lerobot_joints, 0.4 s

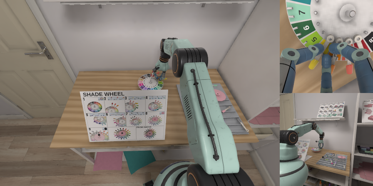R joints 16 64 50 6 66 -18, 637 -173 68, -4 8 -100, 100 -2 -4, 12, tips 0 -14 146, 12 7 146, -13 7 147. Torso joints 314. Base. Camera 41 185 741, 59 -20 -78, -33 -95 0
{"j1.pos": 16.5, "j2.pos": 63.7, "j3.pos": 49.6, "j4.pos": 5.9, "j5.pos": 65.8, "j6.pos": -17.5, "grip.pos": 8, "thumb_x.pos": 0.0, "thumb_y.pos": -13.6, "thumb_z.pos": 146.4, "index_x.pos": 11.9, "index_y.pos": 6.7, "index_z.pos": 146.5, "middle_x.pos": -12.6, "middle_y.pos": 7.5, "middle_z.pos": 147.3, "t1.pos": 314.2, "forward.pos": 0.0, "left.pos": 0.0, "turn_left.pos": 0.0}

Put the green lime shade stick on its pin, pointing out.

{"j1.pos": 19.2, "j2.pos": 50.5, "j3.pos": 73.1, "j4.pos": 3.8, "j5.pos": 55.3, "j6.pos": -18.4, "grip.pos": 11, "thumb_x.pos": 0.0, "thumb_y.pos": -15.6, "thumb_z.pos": 146.4, "index_x.pos": 13.9, "index_y.pos": 7.7, "index_z.pos": 146.4, "middle_x.pos": -13.6, "middle_y.pos": 8.3, "middle_z.pos": 146.3, "t1.pos": 314.3, "forward.pos": -0.1, "left.pos": -0.1, "turn_left.pos": 0.0}
